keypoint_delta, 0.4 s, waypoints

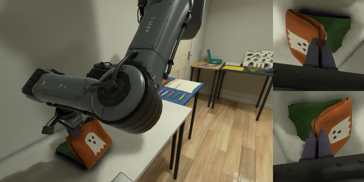R -224 372 556, -24 97 -3, 87 21 -44, 9. L -274 383 443, -12 97 21, -87 -21 44, 9. Base. Camera 1393, -1 40 92, 100 3 0

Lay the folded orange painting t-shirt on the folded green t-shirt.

R404565549566513466559496470 L407560547568513467561496470 B500500500
